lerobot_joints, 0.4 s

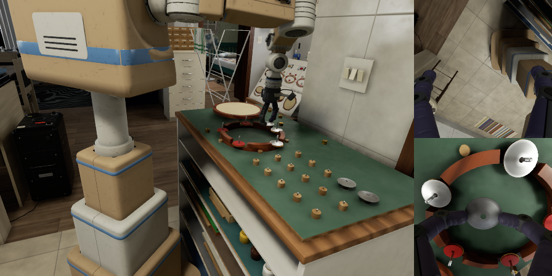R joints 84 52 -104 83 -71 -1 -48, 396 -413 956, 0 0 -100, -98 18 1, 37, tips 0 -27 130, 0 26 130. L joints -10 147 23 126 -53 44 -111, 293 340 1244, 0 0 -100, 0 -100 0, 126, tips 0 75 146, 0 -74 147. Torso joints 642. Base. Camera -533 -633 1290, 81 43 -40, 47 -88 3
{"right_j1.pos": 84.4, "right_j2.pos": 51.6, "right_j3.pos": -104.2, "right_j4.pos": 83.3, "right_j5.pos": -71.0, "right_j6.pos": -1.2, "right_j7.pos": -48.0, "right_grip.pos": 29, "right_thumb_x.pos": 0.0, "right_thumb_y.pos": -26.9, "right_thumb_z.pos": 130.1, "right_index_x.pos": 0.0, "right_index_y.pos": 26.4, "right_index_z.pos": 130.0, "left_j1.pos": -9.7, "left_j2.pos": 146.5, "left_j3.pos": 23.1, "left_j4.pos": 125.6, "left_j5.pos": -52.6, "left_j6.pos": 44.4, "left_j7.pos": -111.2, "left_grip.pos": 100, "left_thumb_x.pos": 0.0, "left_thumb_y.pos": 74.5, "left_thumb_z.pos": 146.0, "left_index_x.pos": 0.0, "left_index_y.pos": -74.1, "left_index_z.pos": 146.5, "t1.pos": 641.8, "forward.pos": 0.0, "left.pos": 0.0, "turn_left.pos": 0.0}

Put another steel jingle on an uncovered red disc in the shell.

{"right_j1.pos": 84.1, "right_j2.pos": 30.6, "right_j3.pos": -103.6, "right_j4.pos": 65.1, "right_j5.pos": -72.1, "right_j6.pos": 2.1, "right_j7.pos": -47.3, "right_grip.pos": 17, "right_thumb_x.pos": 0.0, "right_thumb_y.pos": -24.3, "right_thumb_z.pos": 129.0, "right_index_x.pos": 0.0, "right_index_y.pos": 21.9, "right_index_z.pos": 128.5, "left_j1.pos": -9.5, "left_j2.pos": 146.4, "left_j3.pos": 23.0, "left_j4.pos": 125.8, "left_j5.pos": -52.6, "left_j6.pos": 44.4, "left_j7.pos": -111.1, "left_grip.pos": 100, "left_thumb_x.pos": 0.0, "left_thumb_y.pos": 74.5, "left_thumb_z.pos": 146.0, "left_index_x.pos": 0.0, "left_index_y.pos": -74.1, "left_index_z.pos": 146.6, "t1.pos": 641.8, "forward.pos": 0.0, "left.pos": 0.1, "turn_left.pos": 0.0}
